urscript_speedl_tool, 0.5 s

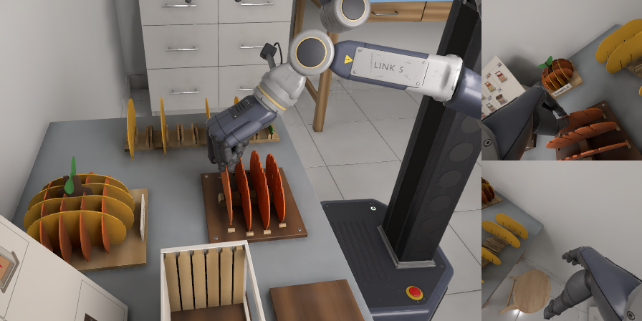R -59 287 1034, 0 100 0, -100 0 -8, 96, tips 15 -12 123, 21 106 124, 4 106 125, -13 107 122, -28 104 102. L -15 442 578, -7 100 -2, 96 7 28, 0, tips 16 -40 125, 17 -52 126, 7 -45 65, -10 -42 57, -21 -41 52. Base. Camera 539, 2 60 80, 100 -3 0

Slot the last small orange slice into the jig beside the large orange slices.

speedl(in_tool([0.000, 0.000, 0.000, 0.00, 0.00, 0.00]), a=5) # right
rq_move(0) # right
set_thumb([0.000, 0.000, 0.000]) # right
set_index([0.000, 0.000, 0.000]) # right
set_middle([0.000, 0.000, 0.000]) # right
set_ring([0.000, 0.000, 0.000]) # right
set_little([0.000, 0.000, 0.000]) # right
speedl(in_tool([0.001, 0.002, 0.020, 0.00, 0.00, 0.00]), a=5) # left
rq_move(255) # left
set_thumb([0.000, 0.000, 0.000]) # left
set_index([0.000, 0.000, 0.000]) # left
set_middle([0.000, 0.000, 0.000]) # left
set_ring([0.000, 0.000, 0.000]) # left
set_little([0.000, 0.000, 0.000]) # left
set_base([0.000, 0.000, 0.000])
